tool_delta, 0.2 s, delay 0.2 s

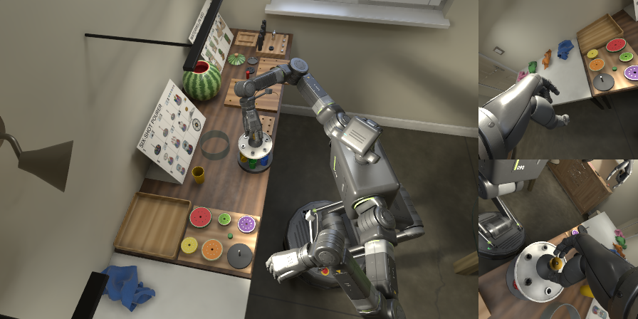R 40 1126 878, 0 100 0, 29 0 -96, 37, tips 15 21 124, 24 72 125, 6 73 125, -10 40 66, -22 39 60. L 101 995 261, 0 100 0, 99 0 12, 33, tips 15 -13 125, 15 -80 126, 6 -43 74, -10 -41 66, -22 -39 59. Base. Camera 1314, -2 83 55, 100 3 0

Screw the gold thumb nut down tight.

R498500501500500500501t500500500i500500500m500500500r500500499l500500500 L500499500500500500501t500500500i500501500m500500500r500500499l500500500 B500500500
